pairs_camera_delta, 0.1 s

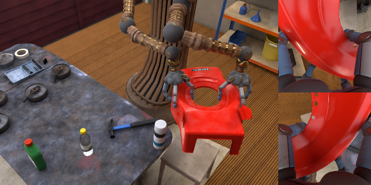R 237 32 1619, 17 91 38, -97 9 22, 109, tips 0 -83 180, 110 14 173, -2 45 178, -103 25 173. L 569 35 1579, -2 88 48, -100 -5 6, 105, tips 0 86 180, 104 -20 175, -2 -39 175, -100 -17 177. Camera 2064, 0 -71 -71

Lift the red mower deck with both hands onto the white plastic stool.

R: position x=+32 y=+24 z=+28 rotation rx=-2.4 ry=+2.5 rz=+1.8 grip=-15 thumb thumb_x=+0 thumb_y=+29 thumb_z=-1 index index_x=-51 index_y=-15 index_z=+9 middle middle_x=+2 middle_y=-42 middle_z=-23 ring ring_x=+72 ring_y=-25 ring_z=-3 | L: position x=+7 y=+38 z=+23 rotation rx=-2.0 ry=+2.5 rz=+3.1 grip=-15 thumb thumb_x=+0 thumb_y=-32 thumb_z=-1 index index_x=-47 index_y=+19 index_z=+8 middle middle_x=+2 middle_y=+31 middle_z=-16 ring ring_x=+61 ring_y=+17 ring_z=+0
